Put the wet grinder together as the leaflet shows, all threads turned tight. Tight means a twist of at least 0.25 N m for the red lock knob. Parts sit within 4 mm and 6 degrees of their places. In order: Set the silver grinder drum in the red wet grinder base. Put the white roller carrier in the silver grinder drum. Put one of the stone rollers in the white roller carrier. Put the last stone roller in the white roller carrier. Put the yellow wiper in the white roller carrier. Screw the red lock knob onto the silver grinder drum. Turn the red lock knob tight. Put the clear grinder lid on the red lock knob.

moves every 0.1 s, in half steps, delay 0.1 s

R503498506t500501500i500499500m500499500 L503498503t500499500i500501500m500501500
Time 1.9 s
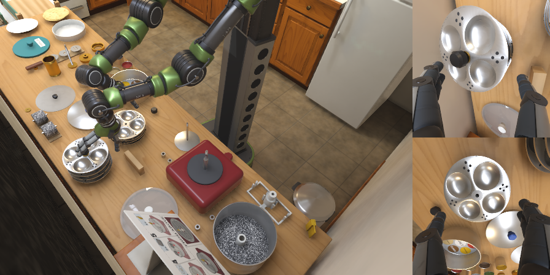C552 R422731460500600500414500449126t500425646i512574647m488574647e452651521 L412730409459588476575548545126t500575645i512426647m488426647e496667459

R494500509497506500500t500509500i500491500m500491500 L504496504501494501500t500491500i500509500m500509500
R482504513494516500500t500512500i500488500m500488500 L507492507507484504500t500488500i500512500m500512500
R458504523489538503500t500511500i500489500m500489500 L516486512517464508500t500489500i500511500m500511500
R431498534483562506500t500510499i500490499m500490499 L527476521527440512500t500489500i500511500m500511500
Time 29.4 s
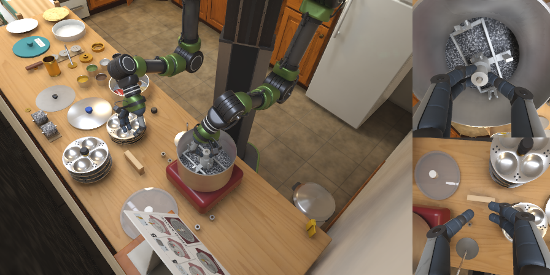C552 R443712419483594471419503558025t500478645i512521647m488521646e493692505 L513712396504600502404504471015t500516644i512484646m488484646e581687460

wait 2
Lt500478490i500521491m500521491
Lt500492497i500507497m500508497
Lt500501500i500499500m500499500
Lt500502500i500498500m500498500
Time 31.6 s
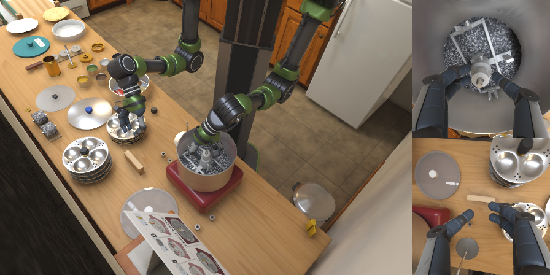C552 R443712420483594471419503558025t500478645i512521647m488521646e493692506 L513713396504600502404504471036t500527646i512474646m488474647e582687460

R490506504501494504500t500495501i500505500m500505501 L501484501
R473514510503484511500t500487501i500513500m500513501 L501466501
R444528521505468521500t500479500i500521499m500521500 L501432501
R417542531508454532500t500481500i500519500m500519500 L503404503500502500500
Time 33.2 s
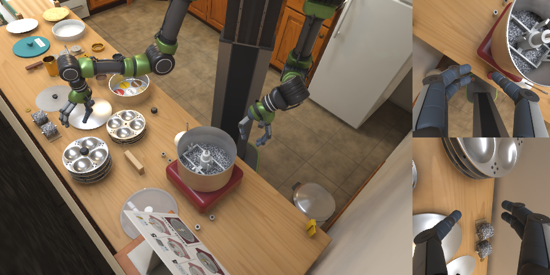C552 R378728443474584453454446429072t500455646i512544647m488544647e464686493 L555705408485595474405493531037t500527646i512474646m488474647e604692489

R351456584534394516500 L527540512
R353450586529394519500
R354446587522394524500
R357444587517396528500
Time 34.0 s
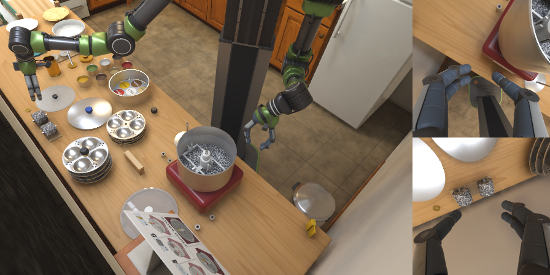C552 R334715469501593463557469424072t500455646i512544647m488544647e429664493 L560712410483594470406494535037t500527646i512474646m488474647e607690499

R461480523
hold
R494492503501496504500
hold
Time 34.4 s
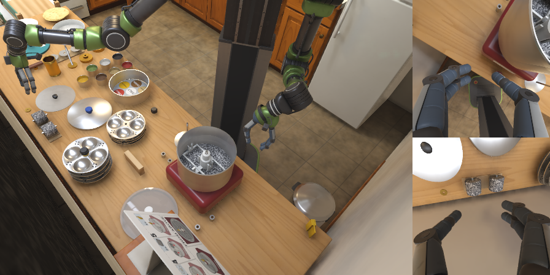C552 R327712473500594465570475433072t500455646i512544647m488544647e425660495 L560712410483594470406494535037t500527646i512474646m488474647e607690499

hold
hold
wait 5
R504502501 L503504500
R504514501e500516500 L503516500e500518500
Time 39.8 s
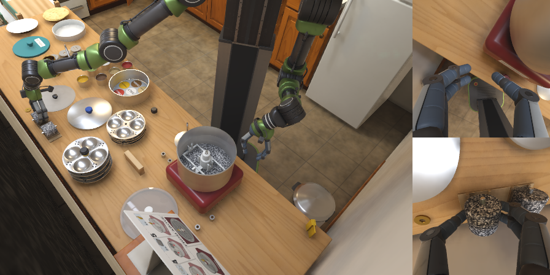C552 R326751468500594465571475434051t500469645i512537646m488536646e421671493 L560729410483594470406494535037t500527646i512474646m488474647e607708499

R508374497501500501500
R520362491501498501500
R548368474503494500500
R579384454504490499500
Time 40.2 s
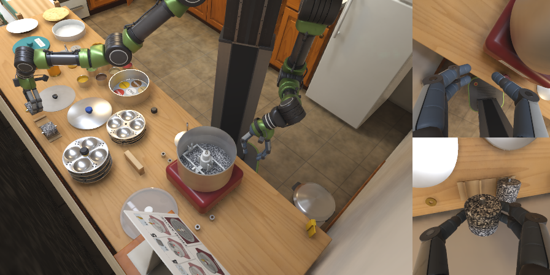C552 R327733467499594466571477434051t500469645i512537646m488536646e425676493 L560729410483594470406494534037t500527646i512474646m488474647e607708499

R614406435504486499500
R636426423504482499500
R652442416504480499500
R657452413504478499500
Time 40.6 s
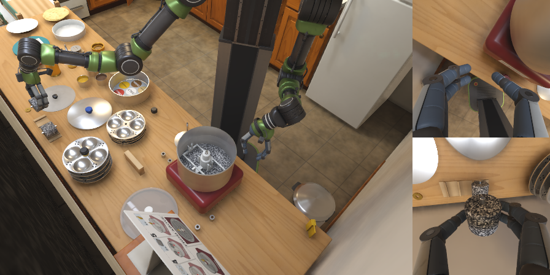C552 R344719457501595468576478439051t500469645i512537646m488536646e434685490 L560729410484594470406494534037t500527646i512474646m488474647e607708499

R660458416503476500500
R661462417504474501500
R661464420503472503500
R663464421503470503500
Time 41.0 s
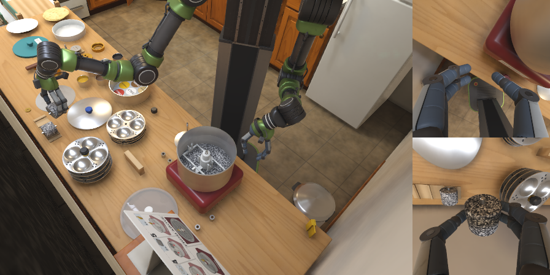C552 R368713444504596471583480448051t500469645i512537646m488536646e448694486 L560729410484594470406494534037t500527646i512474646m488474647e607708499

R664464423501470504500
R666464424501466504500
R667464425501464504500
R666464427501462504500
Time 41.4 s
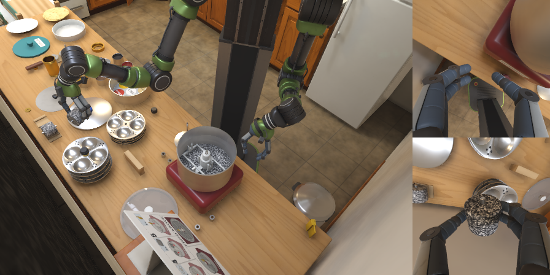C552 R393708431506596473591484463051t500469645i512537646m488536646e461699483 L560729410484594470406494534037t500527646i512474646m488474647e607708499

R667464428500460506500
R667464431500458506500
R669464432500456506500
R669464432500454506500
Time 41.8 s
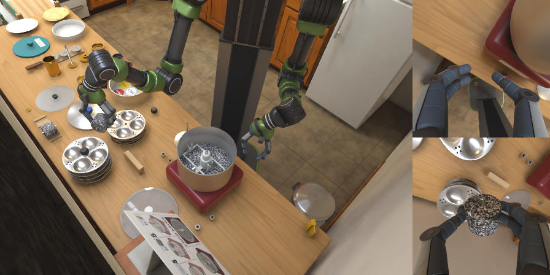C552 R419702420508597475598487483051t500469645i512537646m488536646e472702481 L560729410483594470406494534037t500527646i512474646m488474647e607708499

R669464435497452506500
R670464437497450506500
R670464440497448506500
R672464441496448507500
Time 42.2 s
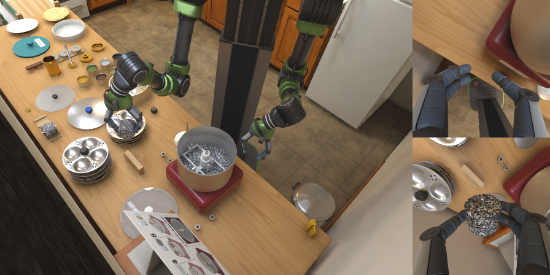C552 R445697409511597477599491508051t500469645i512537646m488536646e481703479 L560729410483594470406494534037t500527646i512474646m488474647e607708499

R672464444496448507500
R673464445494448506500
R673464448496448504500
R673464448494450503500
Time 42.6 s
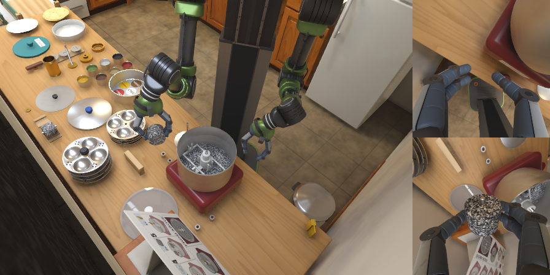C552 R472692400512597479593496536050t500469645i512537646m488536646e489703474 L560729410483594470406494534037t500527646i512474646m488474647e607708499

R673466451494452503500
R675470452493454502500
R672480455493456502500
R666494458494458503500
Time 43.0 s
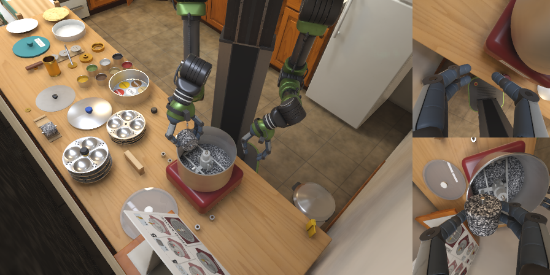C552 R499687392516597480581499558050t500469645i512537646m488536646e498701468 L560729410483594470406494534037t500527646i512474646m488474647e607708499

R640520465497466503500
R609546474503476503500
R568572485503486503500
R535586492
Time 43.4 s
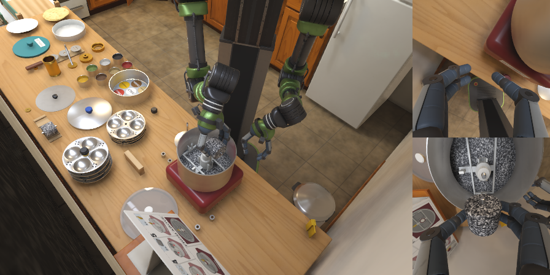C552 R520691387517597482570501572050t500469645i512537646m488536646e506699466 L560729410483594470406494534037t500527646i512474646m488474647e607708499

R513582498500496500500
R501566501
R500540503
hold
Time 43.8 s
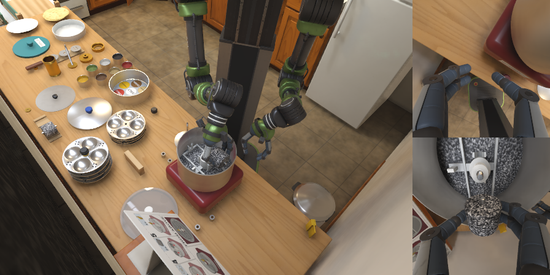C552 R523703386517597483568501573050t500469645i512537646m488536646e506702473 L560729410483594470406494535037t500527646i512474646m488474647e607708499

Rt500533487
hold
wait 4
R496498504
hold
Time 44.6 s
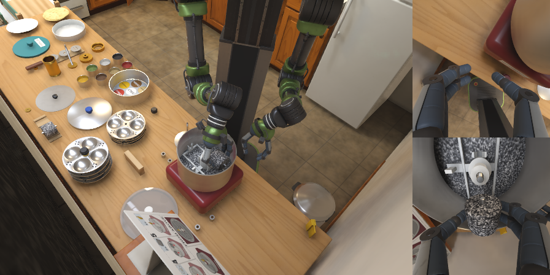C552 R523705386517597483568501573050t500469645i512537646m488536646e505703475 L560729410483594470406494535037t500527646i512474646m488474647e607708499

hold
hold
hold
R497508503
R496518501500500497500
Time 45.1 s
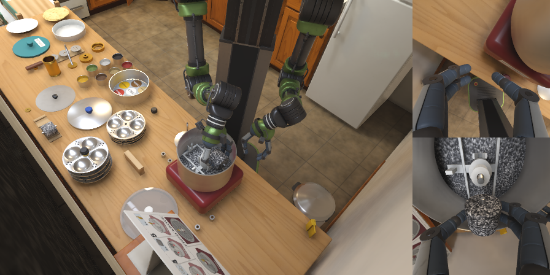C552 R522705386517597483568501573050t500469645i512537646m488536646e505703475 L560729410483594470406494535037t500527646i512474646m488474647e607708499

R494530500
R494536500
R496538501
R497538503
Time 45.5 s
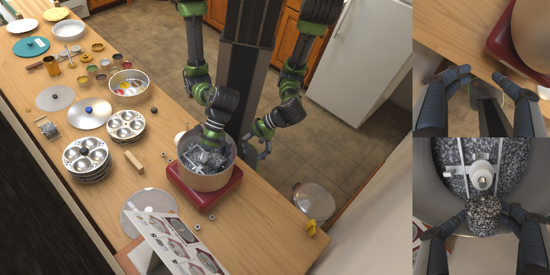C552 R522710386518597483568500573050t500469645i512537646m488536646e504704477 L560729410483594470406494535037t500527646i512474646m488474647e607708499

R499536504
R499538504
R500538503
R500536503
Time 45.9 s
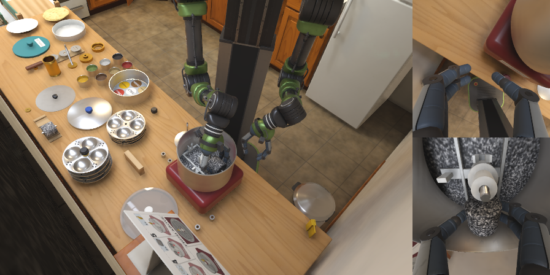C552 R522716386518597483568500573050t500469645i512537646m488536646e503705480 L560729410483594470406494535037t500527646i512474646m488474647e607708499

R500534503
R500530503
R500520503
hold
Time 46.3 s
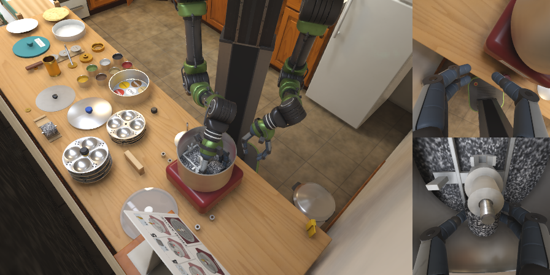C552 R522722386518597483568500573050t500469645i512537646m488536646e502706483 L560729410483594470406494535037t500527646i512474646m488474647e607708499

hold
hold
hold
R500500503t500517495i500484497m500484497
Rt500501500i500500501m500499500
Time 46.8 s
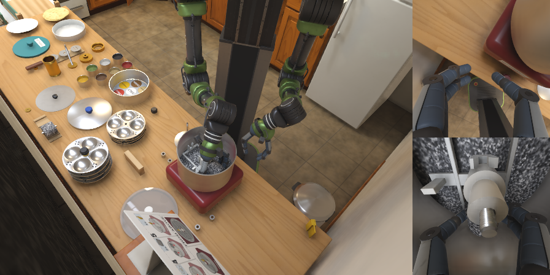C552 R522724386518597483568500573050t500469645i512537646m488536646e502706484 L560729410483594470406494535037t500527646i512474646m488474647e607708499

Rt500499500i500502500m500501500
Rt500498500i500503500m500503500
R499500501t500497500i500503500m500503500
Rt500492500i500505500m500505500
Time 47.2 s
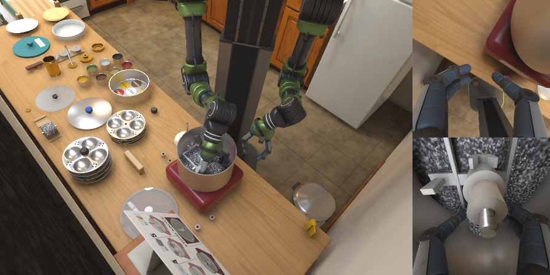C552 R522724386518597483568500573056t500466645i512540647m488539647e502706484 L560729410483594470406494535037t500527646i512474646m488474647e607708499

Ri500505500
Ri500505500m500501500
Ri500504500
R500498503i500501500
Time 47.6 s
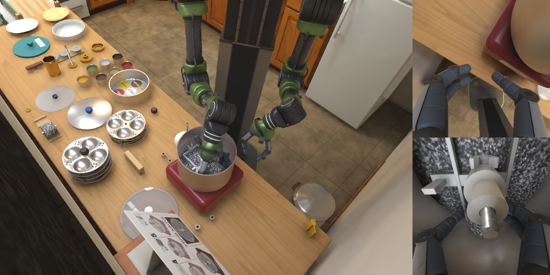C552 R522724386518597483568500573068t500459645i512544647m488542647e502706483 L560729410483594470406494535037t500527646i512474646m488474647e607708499

Ri500496500
hold
hold
hold
R500482503t500497501i500502500m500502500
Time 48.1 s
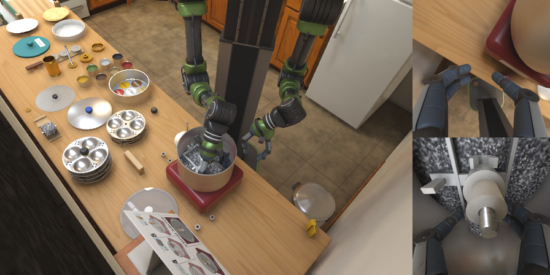C552 R522724386518597483568500573066t500458645i512542647m488542647e502706484 L560729410483594470406494535037t500527646i512474646m488474647e607708499

R499462501
R499424501
R499394501t500499500
R500370503m500501500
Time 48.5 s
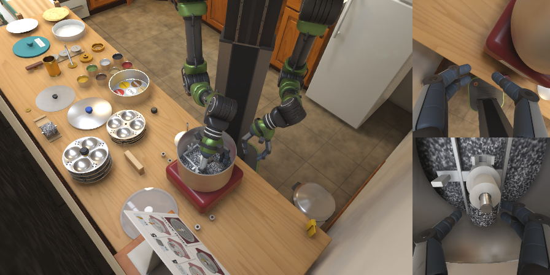C552 R522717386518597483568500573071t500455646i512544647m488543647e502705482 L560729410483594470406494535037t500527646i512474646m488474647e607708499

R496362504
R473376507500506497500
R442400514499514496500
R398438521503526497500
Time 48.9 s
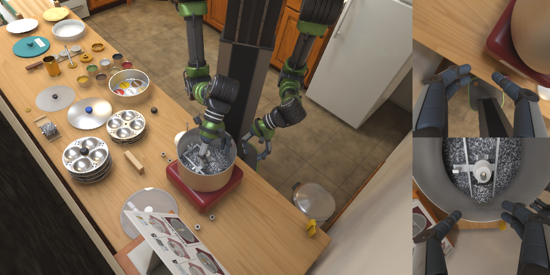C552 R520697386519597482569500572072t500455646i512544647m488544647e505701471 L560729410483594470406494535037t500527646i512474646m488474647e607708499

R360470529508536497500
R335496535513542498500
R325514539514546500500
R322526542516548501500
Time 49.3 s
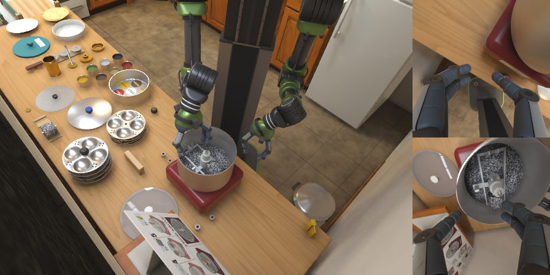C552 R499692390517597483581496558072t500455646i512544647m488544647e499700468 L560729410483594470406494535037t500527646i512474646m488474647e607708499

R324532544514550503500
R325538545513552501500
R327542549513552501500
R328544553514554500500
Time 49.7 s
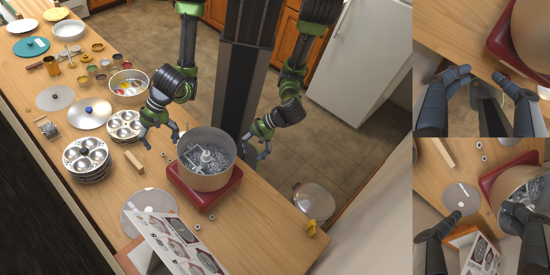C552 R471697396513598486594492534072t500455646i512544647m488544647e490701470 L560729410483594470406494535037t500527646i512474646m488474647e607708499

R330544555514556500500
R330544558514558500500
R330544558514558500500
R331544562514558500500
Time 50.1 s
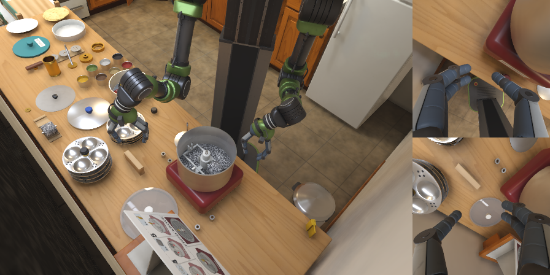C552 R443704405511599490599489503072t500455646i512544647m488544647e482701473 L560729410483594470406494535037t500527646i512474646m488474647e607708499

R331544565511558500500
R333542566511556500500
R334542567510554501500
R334542570511550503500
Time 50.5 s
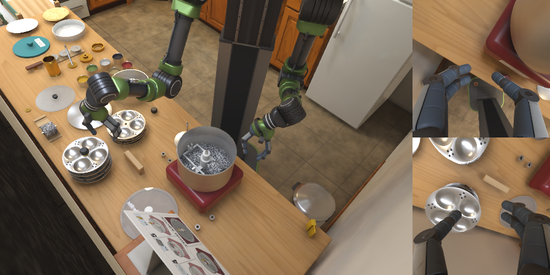C552 R417711415510599494595489472072t500455646i512544647m488544647e472700473 L560729410483594470406494535037t500527646i512474646m488474647e607708499

R336540572510546504500
R336540575507542504500
R337540576507540504500
R338542577506536506500
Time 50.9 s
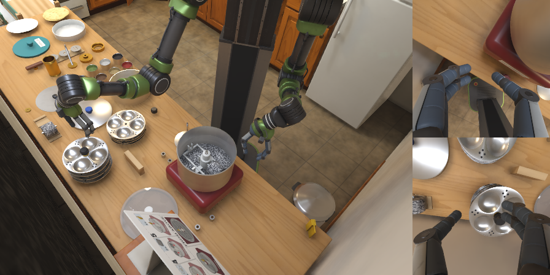C552 R390718426508600497585492448072t500455646i512544647m488544647e460695473 L560729410483594470406494535037t500527646i512474646m488474647e607708499

R340542579507532507500
R341544580504528510500
R346546581503524511500
R355550580502520510500
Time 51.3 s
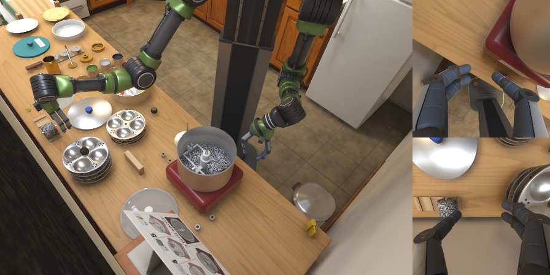C552 R365725438505600499575496434072t500455646i512544647m488544647e447689474 L560729410483594470406494535037t500527646i512474646m488474647e607708499

R371552573502514510500
R402548555500510508500
R433540538
R465524519
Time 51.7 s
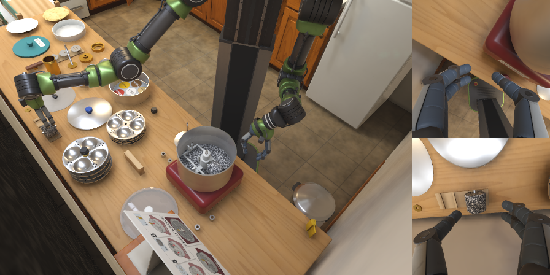C552 R345734449501600500569499428072t500455646i512544647m488544647e434680476 L560729410483594470406494535037t500527646i512474646m488474647e607708499

R486512509500500503500
hold
hold
R501498501
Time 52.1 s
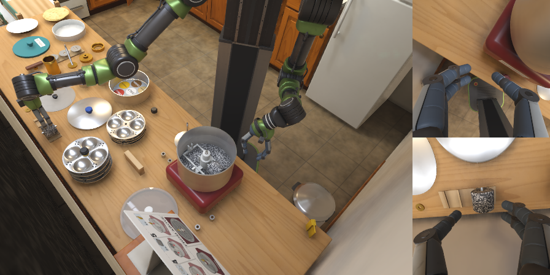C552 R341736451500600500569500427072t500455646i512544647m488544647e431677476 L560729410483594470406494534037t500527646i512474646m488474647e607708499

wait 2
R506508500
R508524500
R510546498500498500500
R510562498
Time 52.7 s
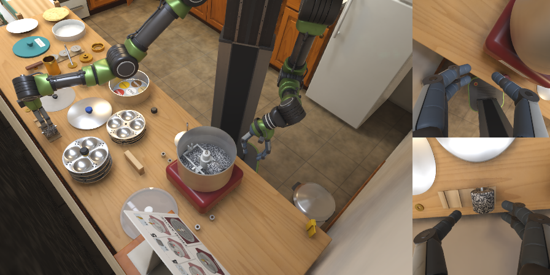C552 R342738451500600500569500427072t500455646i512544647m488544647e431677476 L560729410483594470406494535037t500527646i512474646m488474647e607708499

R507566498
R506562500
R504550501
R503536503
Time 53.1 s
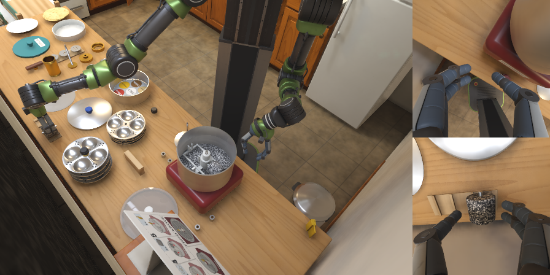C552 R342748450500600500569500428072t500455646i512544647m488544647e431676476 L560729410483594470406494535037t500527646i512474646m488474647e607708499

R503520503
hold
hold
hold
